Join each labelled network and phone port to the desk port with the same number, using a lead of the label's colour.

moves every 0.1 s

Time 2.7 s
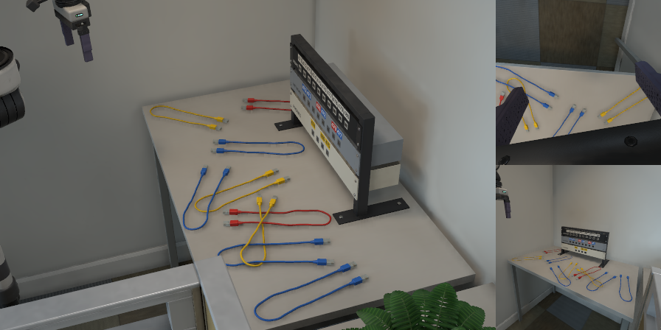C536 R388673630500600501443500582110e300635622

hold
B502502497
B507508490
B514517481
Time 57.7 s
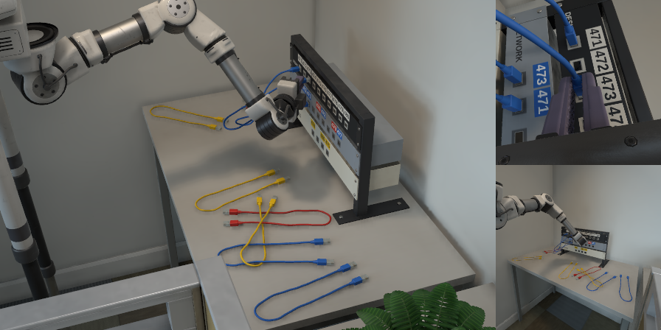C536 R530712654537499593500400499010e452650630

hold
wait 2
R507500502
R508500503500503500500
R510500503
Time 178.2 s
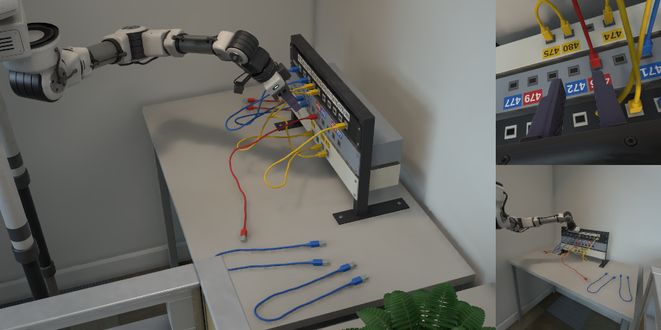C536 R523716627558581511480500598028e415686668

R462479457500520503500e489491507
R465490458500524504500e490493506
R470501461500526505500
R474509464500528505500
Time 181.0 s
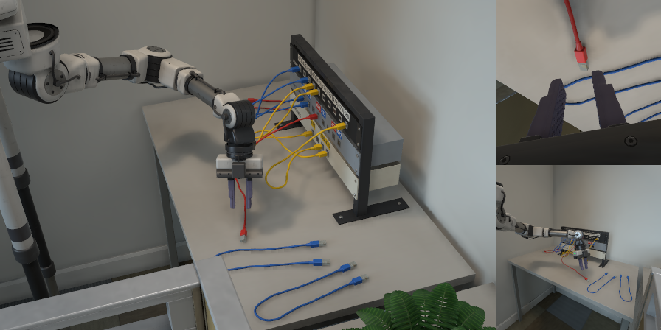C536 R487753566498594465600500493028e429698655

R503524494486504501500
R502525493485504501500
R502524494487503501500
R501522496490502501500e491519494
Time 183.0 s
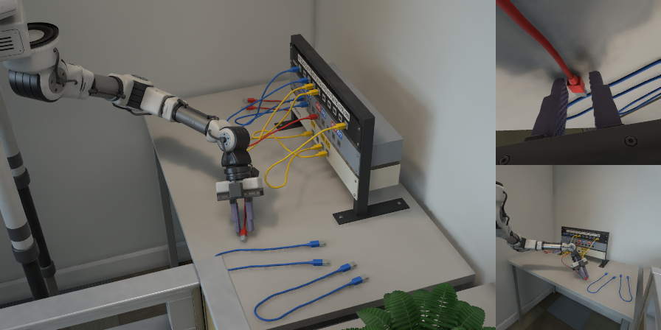C536 R489769563509580441597480487023e413718654

R500500500
hold
hold
hold
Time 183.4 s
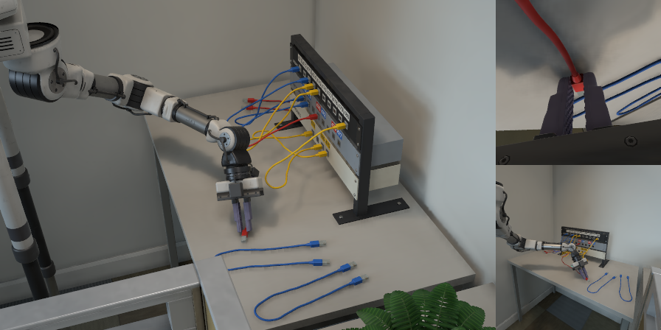C536 R489769563509580441597480487012e413718654

R500500500500500503500
R499500500501500508500
R499500501502500513500
R499501500502500514500
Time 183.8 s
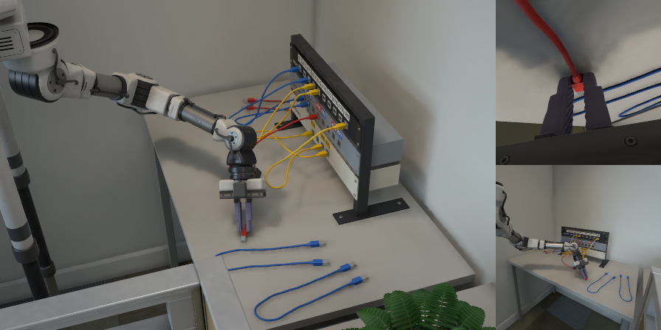C536 R489769563498582443599492487012e417716653

R501501500501500511500e518492493
R504503499501500506500
R506504500
R506504499
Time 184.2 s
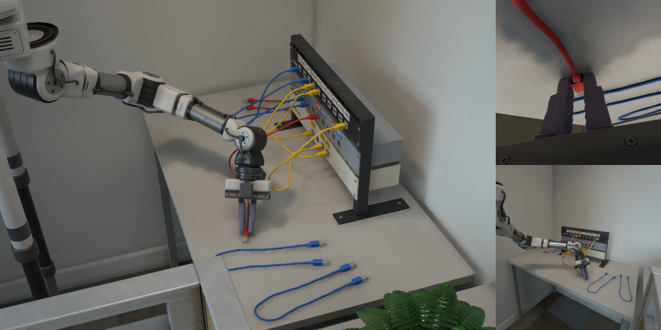C536 R490769563492582443599501486012e423714650

R506505500
R505507500
R503506500
R502503500
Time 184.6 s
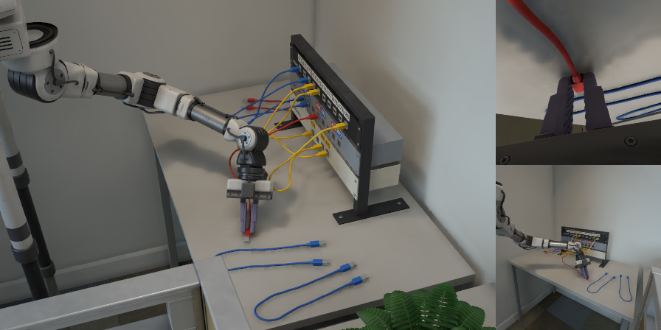C536 R491769563492582443599501486012e423714650

R502501500
hold
hold
hold
R496486501500498500500
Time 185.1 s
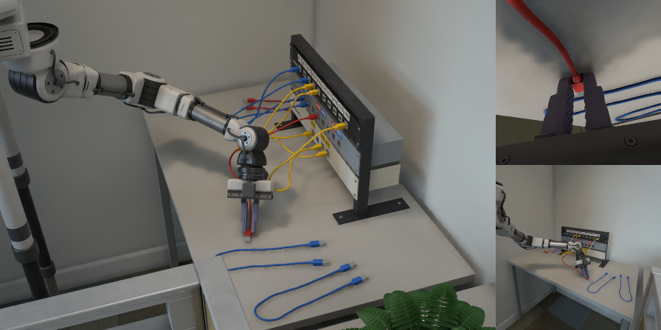C536 R491769563492582443599500487012e424714650

R490471503500495500500
R479460508500489500500e478487524
R471457512500484500500e467487530
R474455518499479500500e461488530
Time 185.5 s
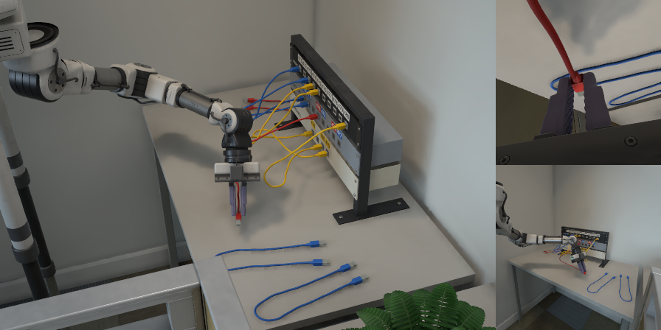C536 R484755566501582443600500501012e415710658

R483456521499475501500e463489525
R492459524499473501500e468487520
R498462525500472501500
R502464525500472501500
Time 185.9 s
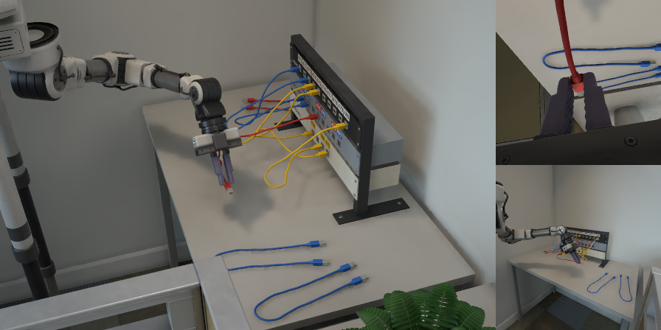C536 R479738575522582447592500538012e401704667

R503464525500472500500
R506465527500473500500
R509467528500473500500
R515470530500472501500e499483507
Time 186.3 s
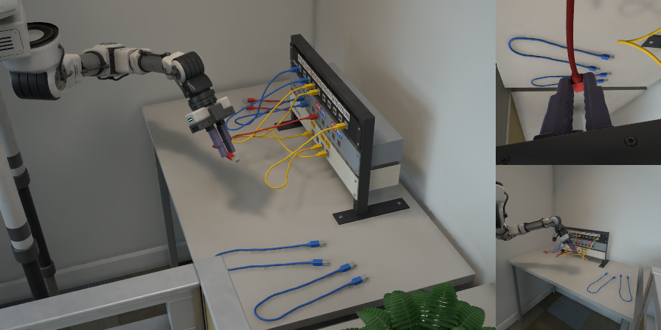C536 R481723586541582460570500571012e396699671

R522472532500472501500e505481506
R530475535500472500500e510483503
R536478537500472500500e516483500
R542482539500473500500e520483498
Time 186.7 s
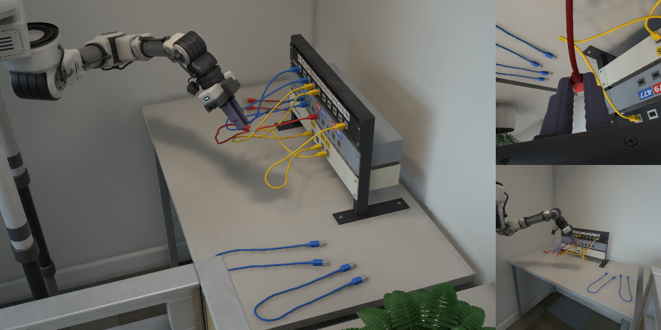C536 R493712600553582479537500593012e400692673

R547485540500474500500e524482496
R549487540500474500500e528483493
R548489538501475500500e530483491
R544494532501478499500e527489490
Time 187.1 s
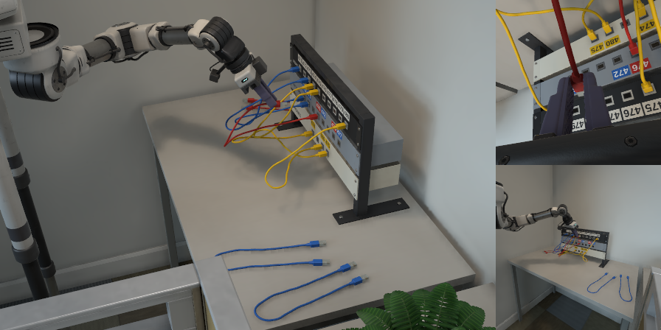C536 R512706616557582499500500600012e411685670

R539500526501482499500e525492489
R534507519500486500500e522496489
R531511515500488500500e521498488
R527513511501490500500
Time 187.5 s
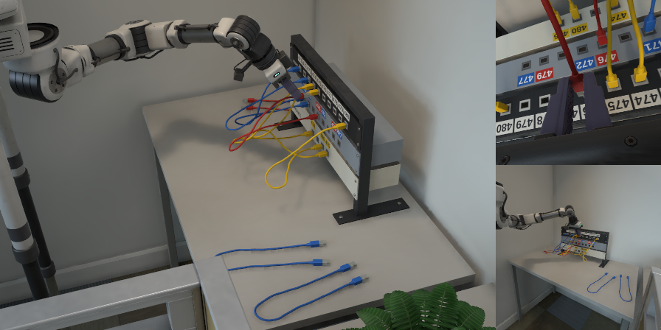C536 R527707625556582512478500598012e420682665

R522513508501492500500
R513509504
hold
hold
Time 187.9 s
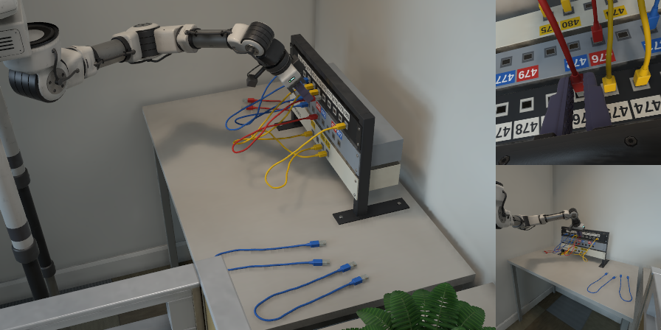C536 R533711628555582517471500596012e425683662

hold
hold
R503501499
R506501499
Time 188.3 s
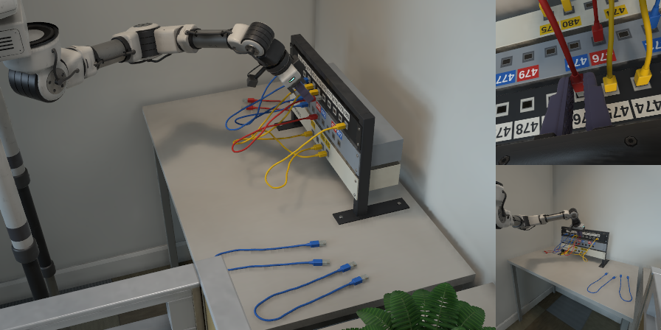C536 R534711627555582517471500596012e425683662

R507502499
R507503501
R507502502500500499500
R508501503
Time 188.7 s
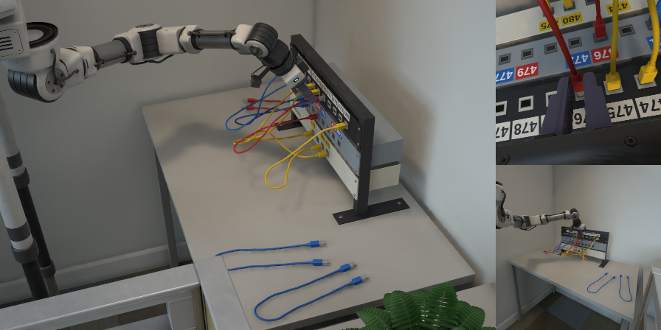C536 R536711628555582517471500596012e426683661

R507501502
R503501501
hold
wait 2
R505501502
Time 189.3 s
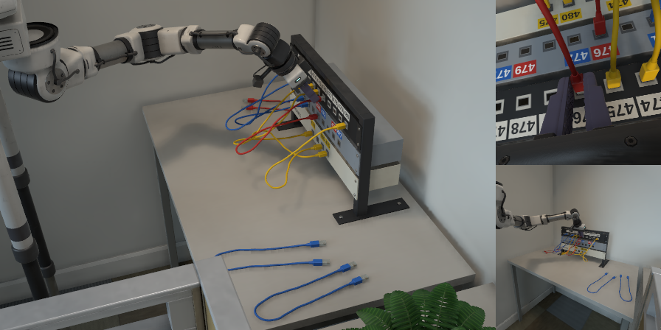C536 R537711628555582517471500596012e427683661

R509501503501500499500
R510501503501499498500
R510501503
R509500503500500498500
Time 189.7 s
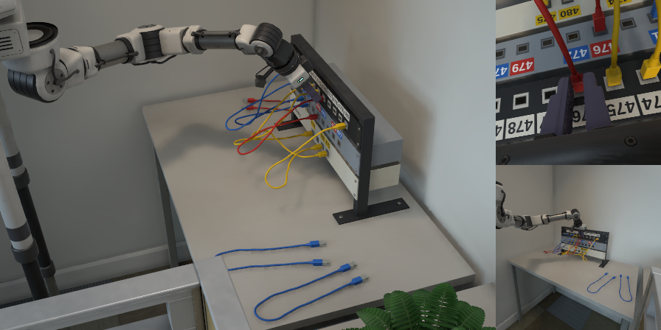C536 R539711628555582518470499596012e428683659

R510501504
hold
hold
hold
R505501502500500498500e498498502
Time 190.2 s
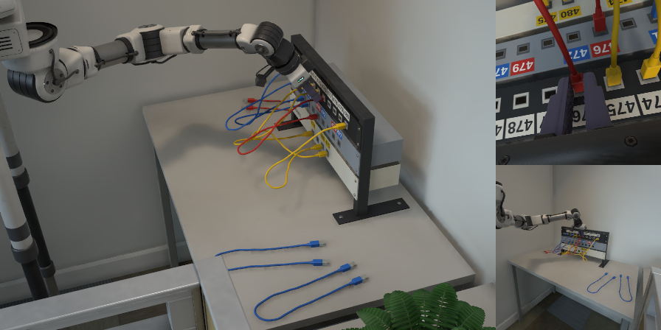C536 R539711628555582517471500596012e429683659

R501501501500500499500
R500501501
hold
hold
R501501501500500500510
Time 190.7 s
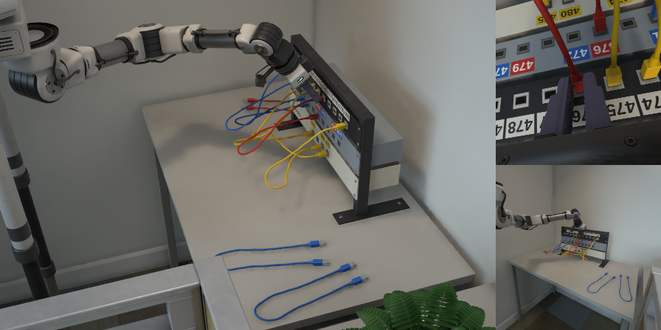C536 R539711628555582517471500596012e428682660

R500501501500500500506
hold
hold
R496494498
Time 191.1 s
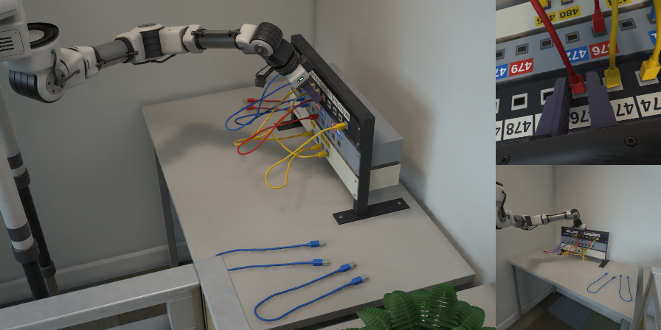C536 R539712629555582517471500596018e428683660

R489484494
R482478489500500501510
R478480482
R474485471499501502500e499491502
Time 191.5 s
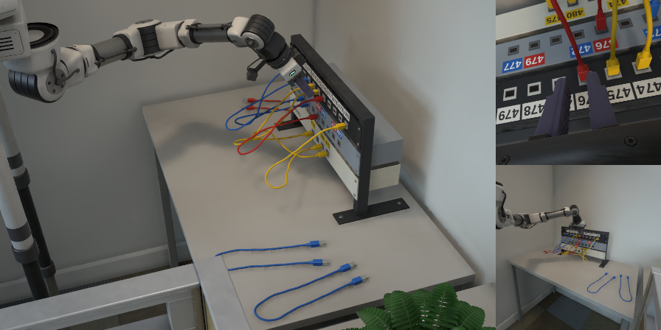C536 R532704624555582517471500596018e426680662

R471491460499501503500e503492499
R469495452499502504500e509494494
R469498446499502504500e514496490
R473502443499502505500
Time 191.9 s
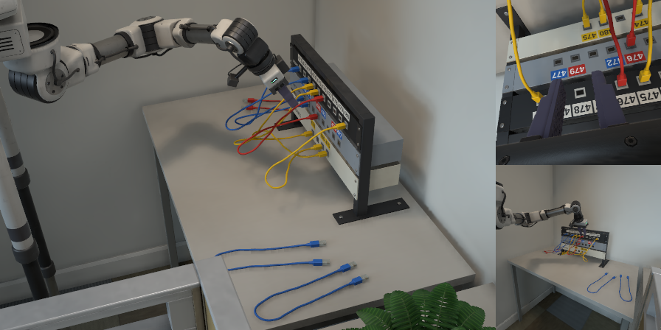C536 R520702605552584514473500596028e429677660

R479507441499503505500
R487514440498503505500
R496520441498503505500e530504468
R503525443499502506500e530504465
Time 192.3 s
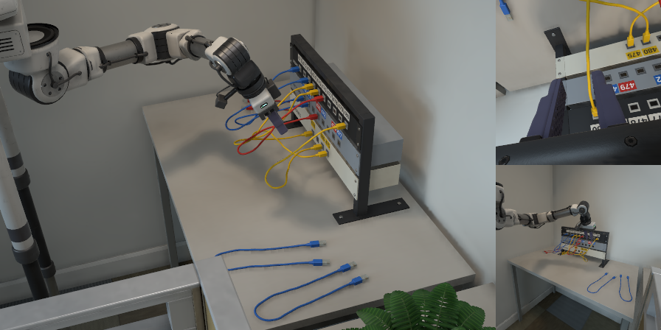C536 R514707581546588511477500597028e441679649

R507528445499502505500e529508461
R510533448499503505500e525511462
R512536454499503505500
R511537463499502504500
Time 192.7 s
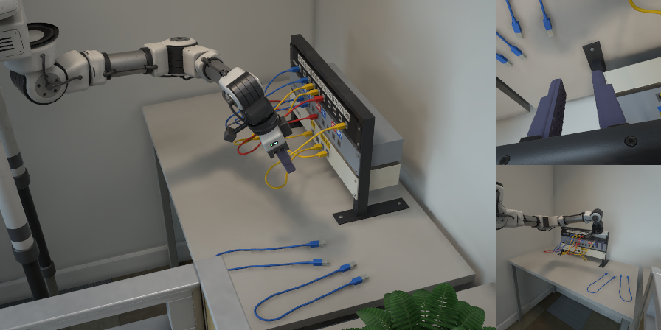C536 R518720559540591509480499598028e452682633

R510537472499502503500
R509536481499502503500
R509535487499502503500e503514486
R509536491499502502500e501514489
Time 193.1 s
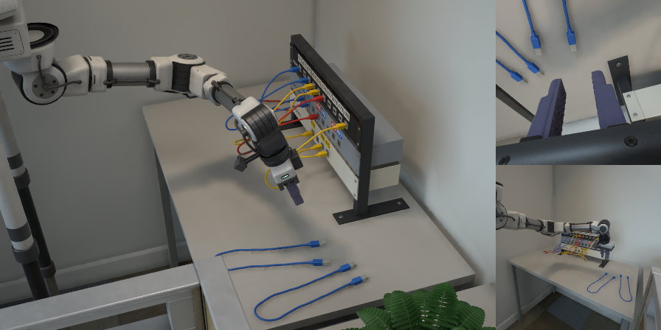C536 R522735550535593507483500598028e455689623

R509537494499501502500e500514491
R508536497499501502500e499514492
R508531499
R505522500500501501500
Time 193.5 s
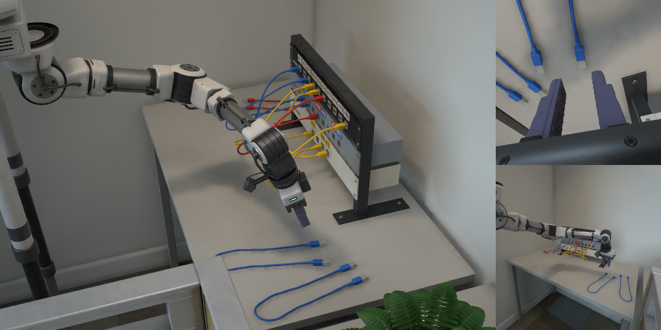C536 R525749549533594505484500599028e454695620

R502511500
hold
hold
R503508501500501494500
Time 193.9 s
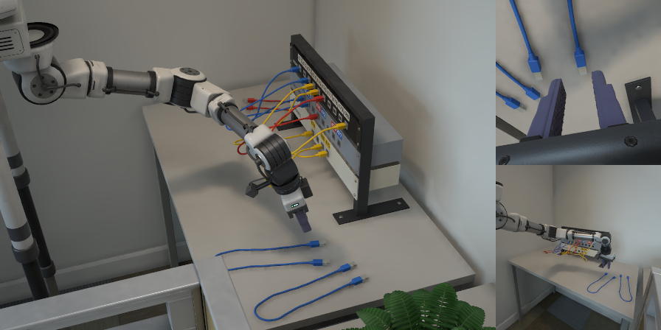C536 R526752549532595505485500599028e454696619

R506517502501502489500
R508524502502503486500
R509524502502503485500e492512507
R506523501501503487500e493512506
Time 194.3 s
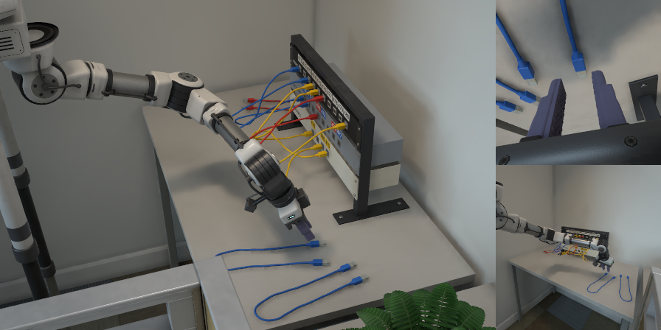C536 R529761549549587506488500599028e451701622

R505521502501503490500e494511504
R504519501501502494500
R503517500
R501510500
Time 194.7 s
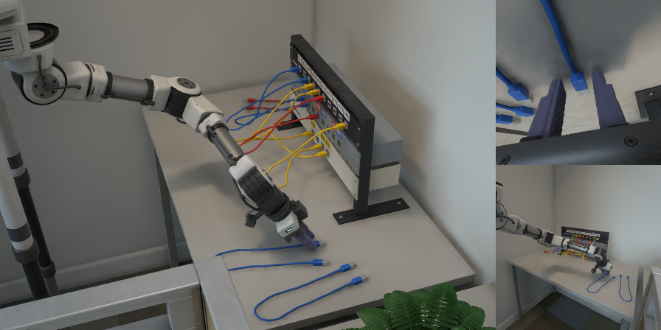C536 R531769550557582505491500600028e450706622

hold
hold
R500501500
R500500500499500500472
R500499500
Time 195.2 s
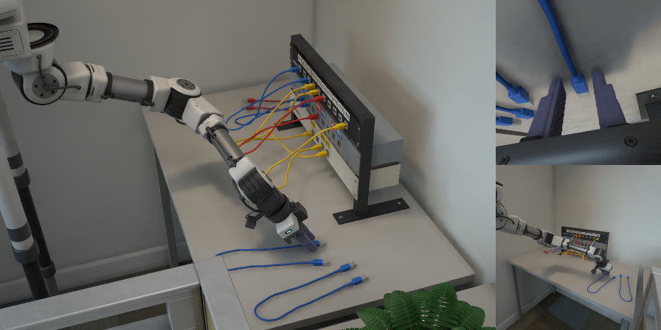C536 R531769550558582505491500600028e449706622

hold
hold
hold
hold
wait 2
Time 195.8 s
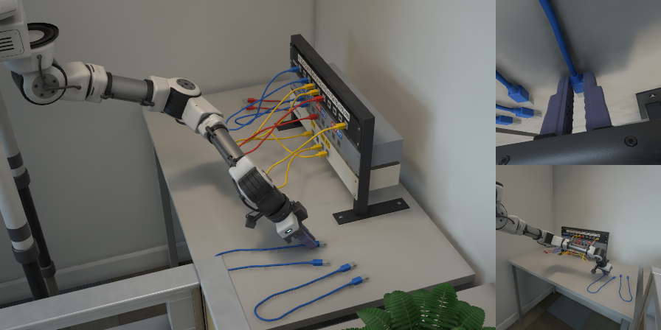C536 R531769550557582505491501600012e449706622

R491488502500499500500
R479476505500497500500e497492514
R462474509500495500500e492493522
R448479513501493501500e487499525
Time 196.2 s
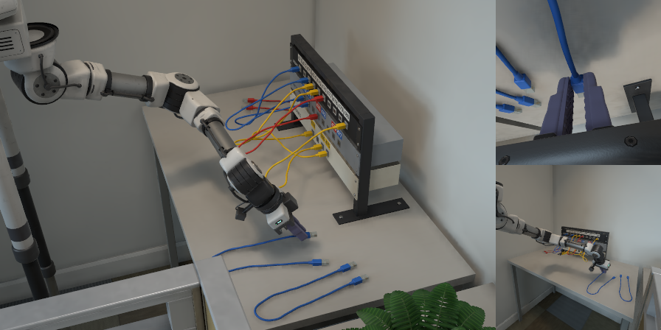C536 R523762552558582507487501599012e447704628

R441481518500493501500e483502528
R442479523500493501500e480501530
R448475531500494500500e477496534
R455472538500495500500e474492537
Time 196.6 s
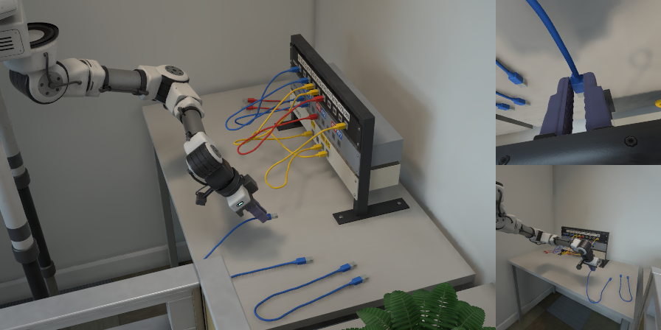C536 R499753561557582512479501598012e439704640

R463470546501496501500e469488542
R472468550e465483542
R487467553500498501500e463478541
R504468553500498500500
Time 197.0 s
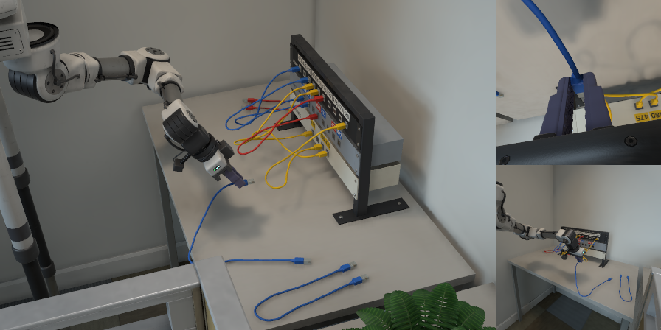C536 R488740581556582514475500597012e425697658

R526472546
R544476538e493481510
R556482530e508483499
R559485526e514485495
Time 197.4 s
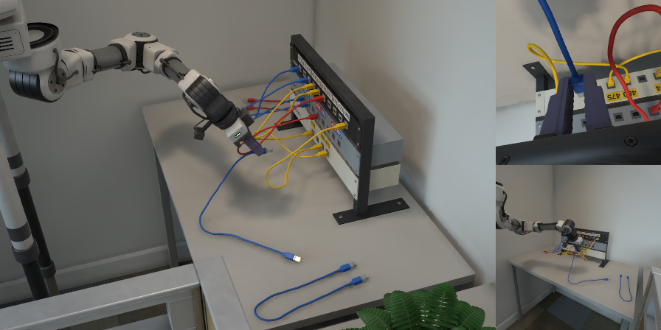C536 R503730597555582515474500596012e421690663

R554487531e510489496
R546488539500499499500e502490501
R529493547e490493508
R515499550501499499500e482498512
